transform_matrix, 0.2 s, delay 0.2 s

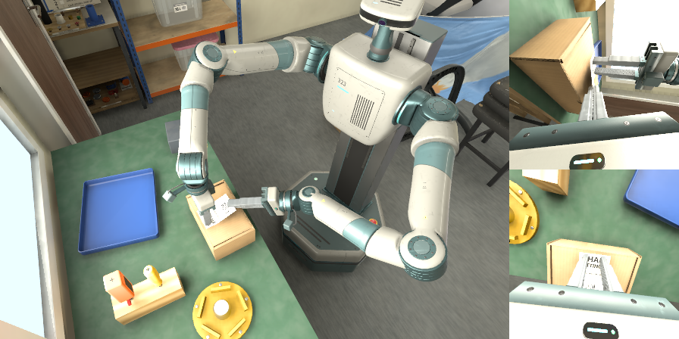R 718 -96 898, 0 0 -100, -23 -97 0, 30. L 627 -69 909, 63 -74 -25, 30 -7 95, 0. Base. Camera 951 411 1815, -41 -46 -78, -74 68 -1
right matrix: 0.972 -0.234 0.004 0.718 -0.234 -0.972 -0.001 -0.096 0.004 0.000 -1.000 0.898; gripper: 0.030
left matrix: 0.720 0.301 0.625 0.627 0.671 -0.072 -0.738 -0.069 -0.177 0.951 -0.254 0.909; gripper: 0.000
base: 0.000 0.000 0.000

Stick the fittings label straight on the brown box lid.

right matrix: 0.972 -0.233 0.001 0.718 -0.233 -0.972 0.000 -0.096 0.001 0.000 -1.000 0.894
left matrix: 0.720 0.302 0.625 0.626 0.671 -0.074 -0.738 -0.068 -0.177 0.951 -0.255 0.909; gripper: 0.013
